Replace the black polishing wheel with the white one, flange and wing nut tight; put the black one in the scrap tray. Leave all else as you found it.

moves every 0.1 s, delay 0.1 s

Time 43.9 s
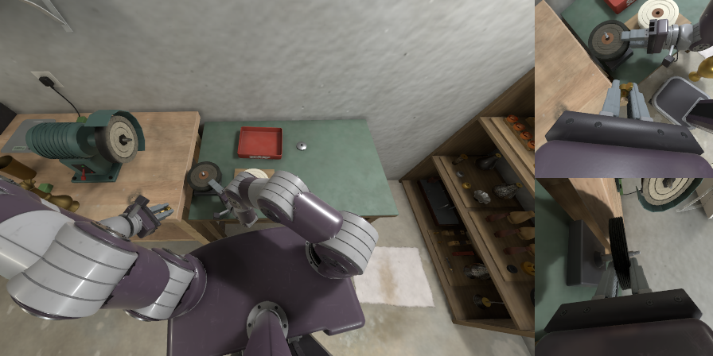C561 R439698353428500569500400500024e486630310 L414669311530575559567528431017e408558271

hold
hold
hold
R501486499
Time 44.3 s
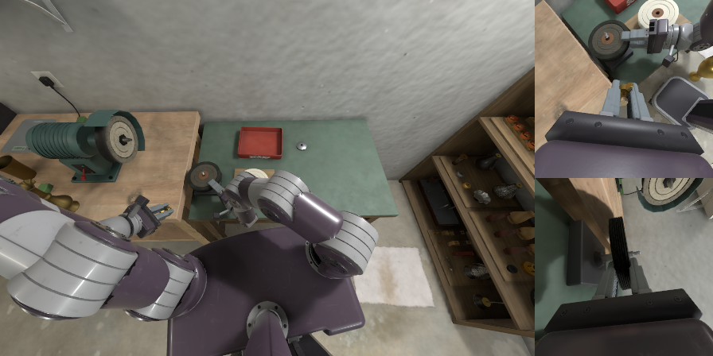C561 R439698353428501569499400500024e485630310 L414669311530575559567528431017e408558271

R502471499
R502460500
R505457504500500500500
R515465517499500499500
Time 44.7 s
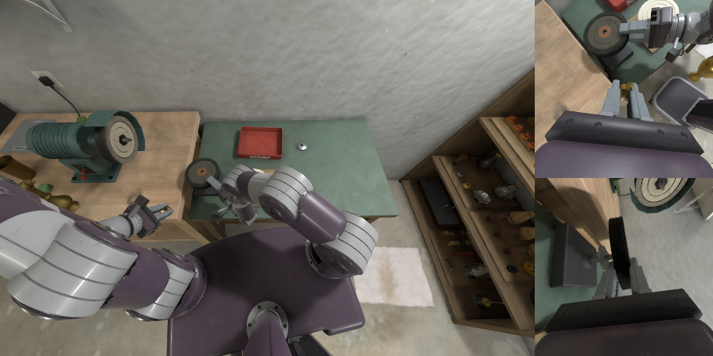C561 R439689353428502569499400501024e485620310 L415669311530575559567528431017e408558271

R525479532497500497500
R531493541495500495500
R534501544494500494500
R535504544494501494500
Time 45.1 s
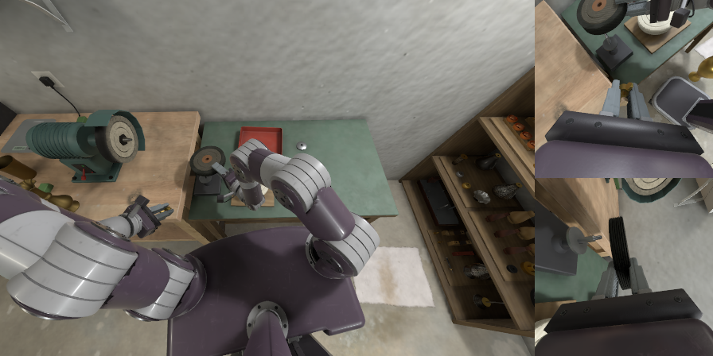C561 R448679365427509568493400506024e494606322 L415669311530575559567528431017e408558272

R536505543494501494500
R536505542495501494500
R537505543494500494500
R537505544494501494500
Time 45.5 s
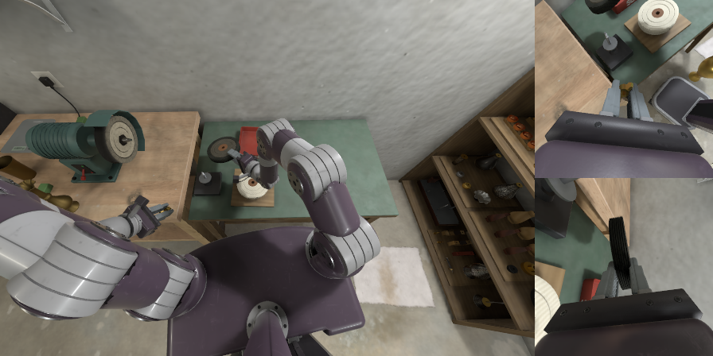C561 R462682383429522567484402515024e509602334 L414669311530575559567528431017e408558271

R536505543494501494500
R535505542495501494500
R536505543495501493500
R535505541495501494500
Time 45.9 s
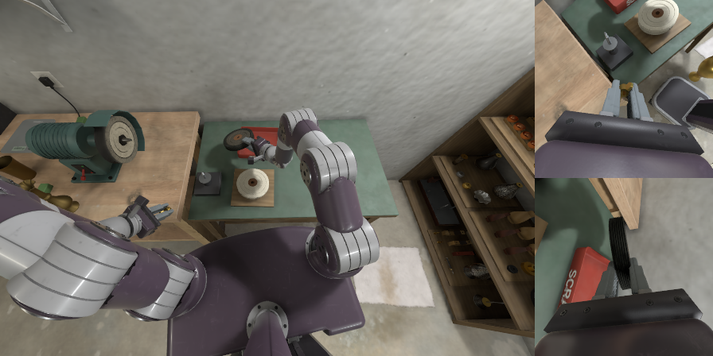C561 R477685402432535564475406524024e523601341 L414669311530575559567528431017e407558271

R532504537495501495500
R524503528496501496500
R516500518498501497500
R508499509
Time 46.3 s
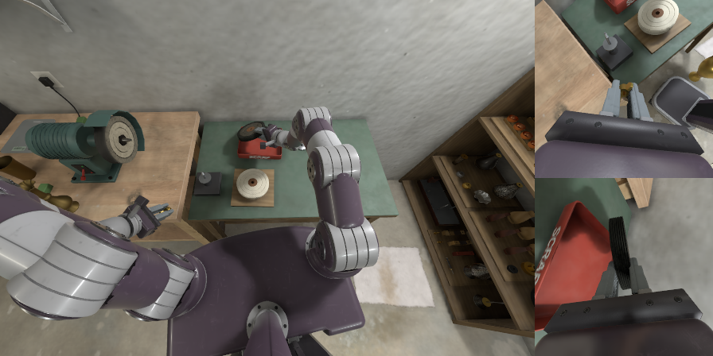C561 R490688418435546561467411532024e532603346 L414669311530575559567528431017e407558271

R503499503
R501499500500500500500
hold
hold
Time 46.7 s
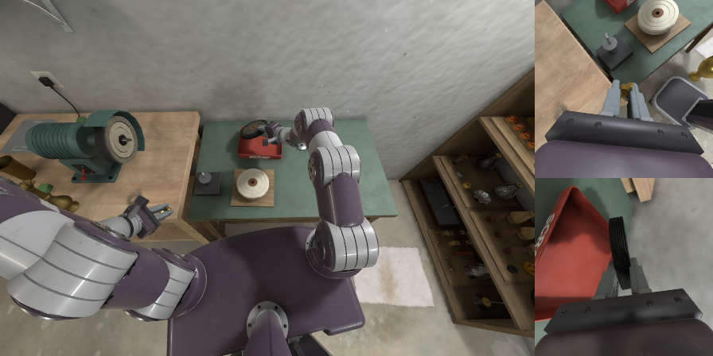C561 R492688421436547561466412533024e534604346 L414669311530575559567528431017e407558271

R500498499501500501500
hold
hold
R501509496
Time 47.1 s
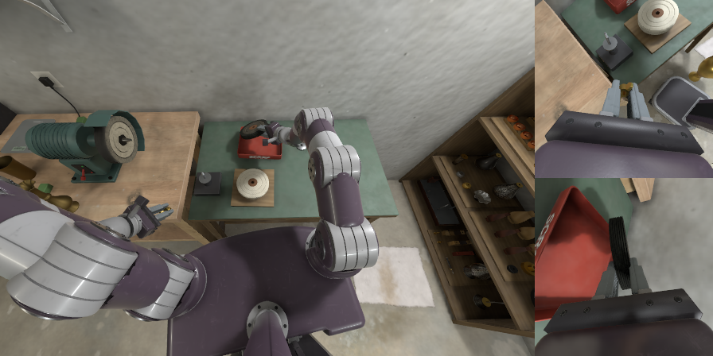C561 R492688421436547561466412532024e534604346 L414669311530575559567528431017e407558271

R502519494
R502525495
R502524498
R501518499
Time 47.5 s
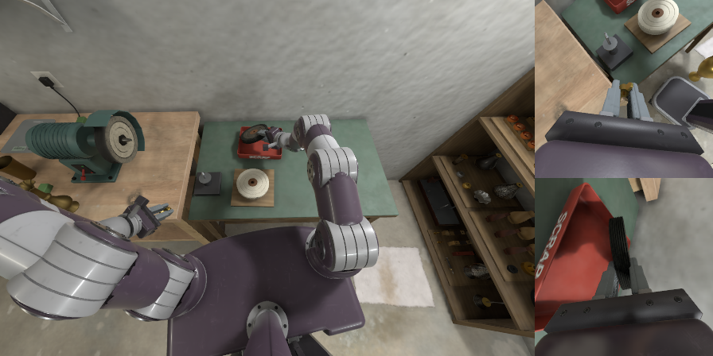C561 R492697419436547561466412532024e534610346 L414669311530575559567528431017e407558271

R501510499
R501505498
R500504499500500500532
R500502499
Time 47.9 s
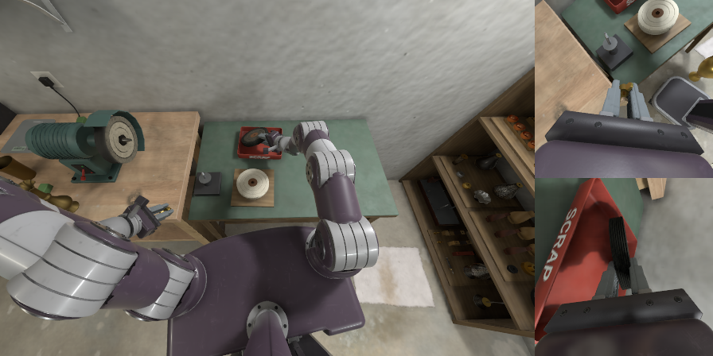C561 R493702419436547561466412532024e534616346 L414669311530575559567528431017e407558271

hold
hold
R501500499
R502503498498500497500
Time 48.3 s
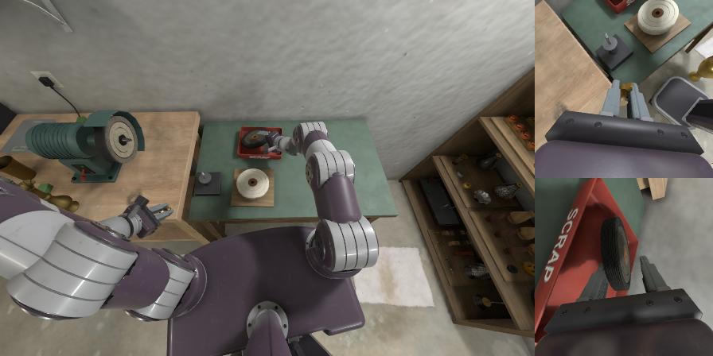C561 R492702420436547561466412533056e534617346 L414669311530575559567528431017e407558271

R503506496495500494500
R505510495492500491500
R506514494490500489500
R506514494490500489500
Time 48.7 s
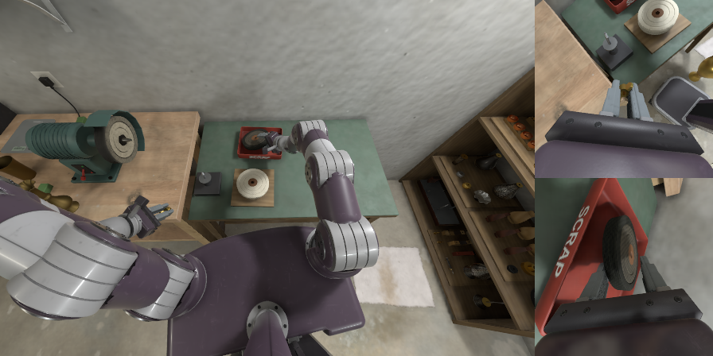C561 R494706418441558556457419540056e533616347 L414669311530575559567528431017e407558271

R506511495491500491500
R505509496493500493500
R503506497495500494500
R502502498
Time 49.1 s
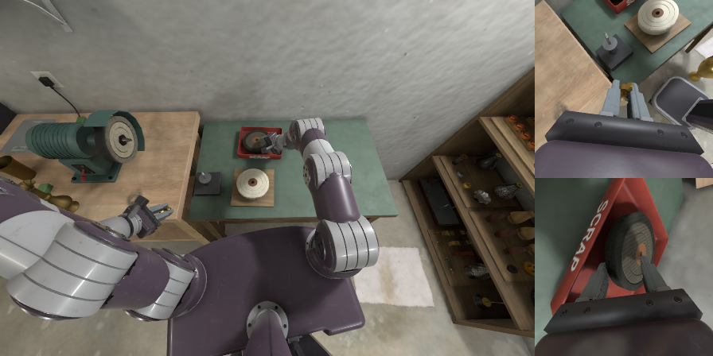C561 R496712417449571548448430549056e531615348 L414669311530575559567528431017e407558271

hold
R501499499
hold
R501497498
R506490493
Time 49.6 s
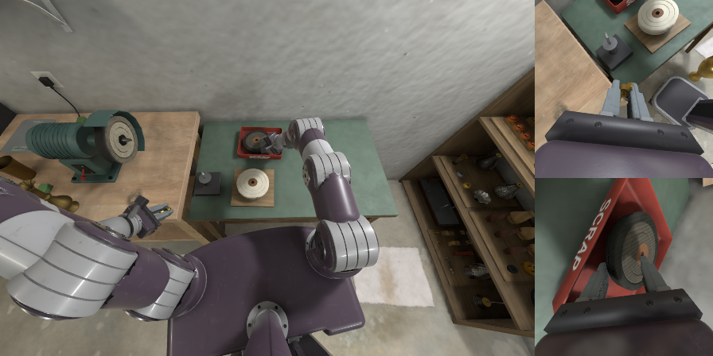C561 R496712416450573547447432550056e531615348 L414669311530575559567528431017e407558271

R513481487
R518473478500499501500
R520470470500498502500
R517475460502495505500
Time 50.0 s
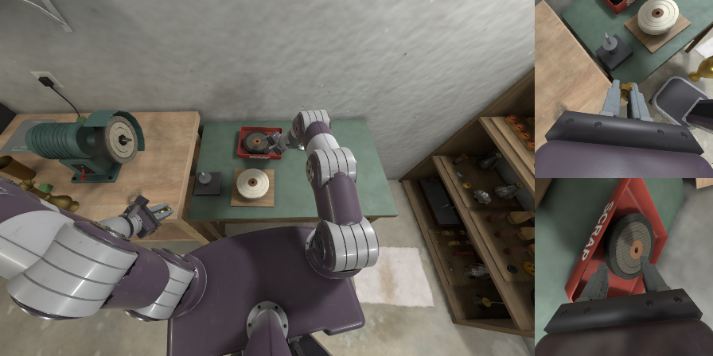C561 R500705411450572547447431549056e534605347 L414669311530575559567528431017e407558271

R512483452504492508500
R508491448505491510500
R505494448505490511500
R504496446506489511500
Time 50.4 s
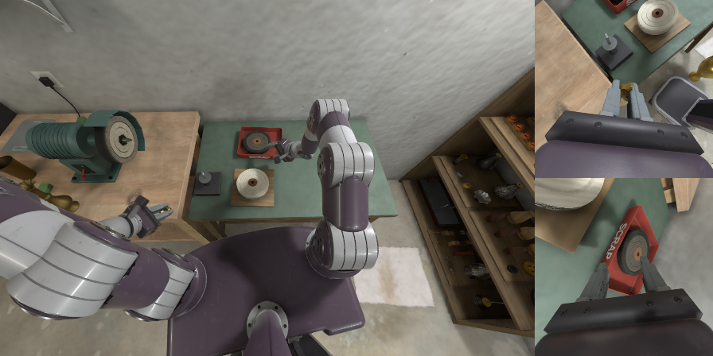C561 R506697393440565547450424541056e542595344 L414669311530575559567528431017e407558271

R503496446506489511500
R503496445506489512500
R504495446507489512500
R504495449506490511500
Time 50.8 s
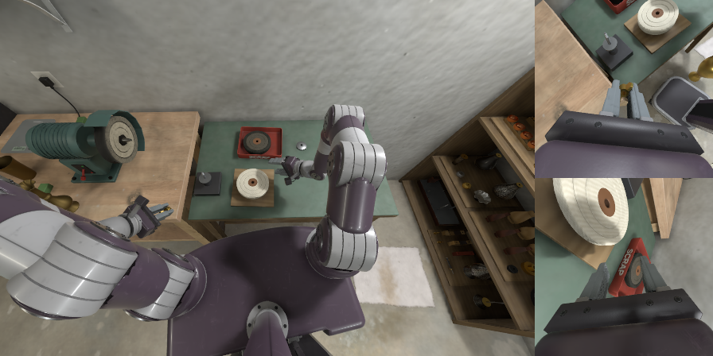C561 R508696371425551542457414526056e552598341 L414669311530575559567528431017e407558271

R503496453505491510500
R502497466504493507500
R501498477503495505500
R501498487501497503500
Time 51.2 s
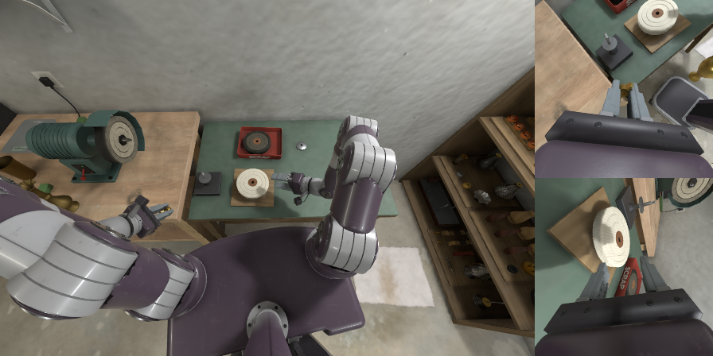C561 R509695353414537536466407514056e561605338 L414669311530575559567528431017e407558271

R501499493
R500499497500499501500
hold
hold
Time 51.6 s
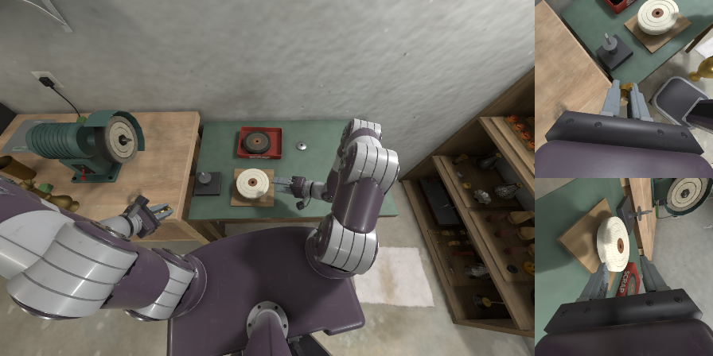C561 R510694350412534534468406512056e564607337 L414669311530575559567528431017e407558271

hold
hold
R497508500502500504500
R494517501504500508500
R491524502505501512500
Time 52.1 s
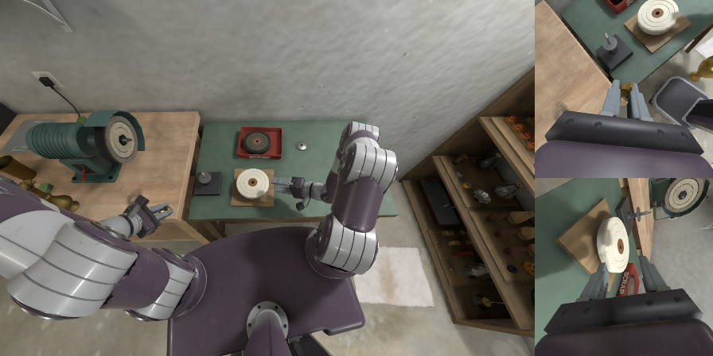C561 R509697350411530534472405511056e564609338 L414669311530575559567528431017e407558272

R488527503505501514500
R483521504504500510500
R479512506502500506500
R479504507501501502500
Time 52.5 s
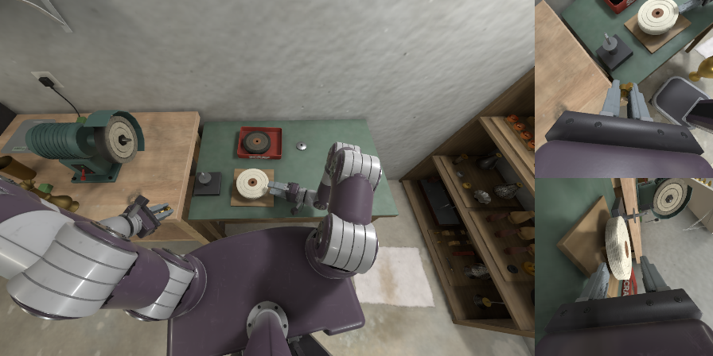C561 R502706352407513535487401505056e559630337 L414669311529575559567528431017e407558271

R482502505
R490500503
R497499501
hold
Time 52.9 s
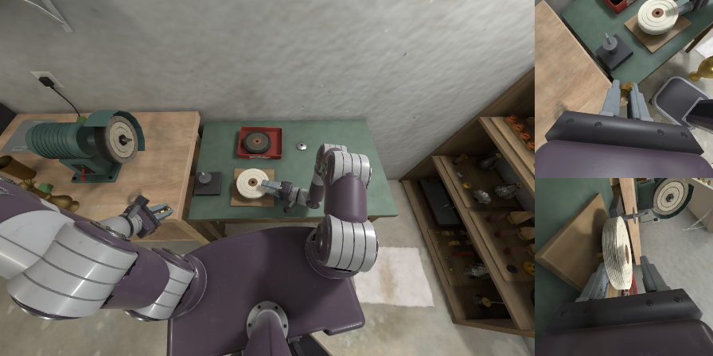C561 R497707354407512536488401504056e552632338 L414669311530575559567528431017e407558271

R500499499500500500460
R500499499500500500460
R500499499500500500460
R501499499500500500474
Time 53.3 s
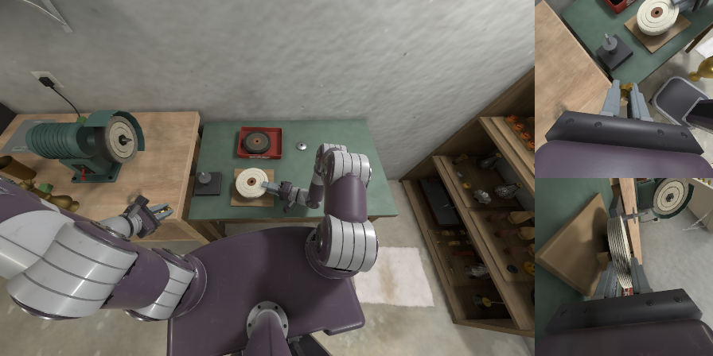C561 R496707354407512536488401504024e551632338 L414669311530575559567528431017e407558271

hold
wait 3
R500487499
R500474499
R496464500501500501500
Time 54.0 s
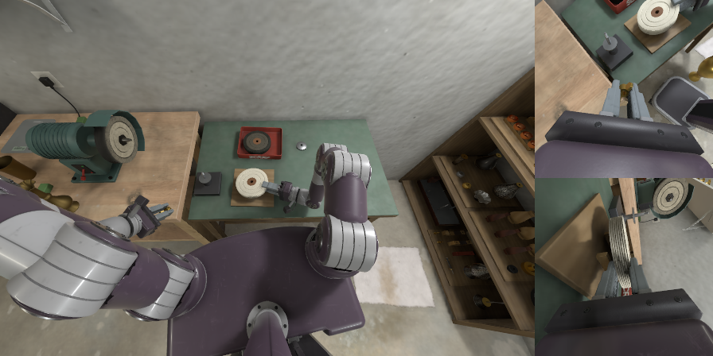C561 R496706354408513536488401505024e552630338 L414669311530575559567528431017e407558271

R489461499501501502500
R476465499501503503500
R464472499502504504500
R456480500503505504500
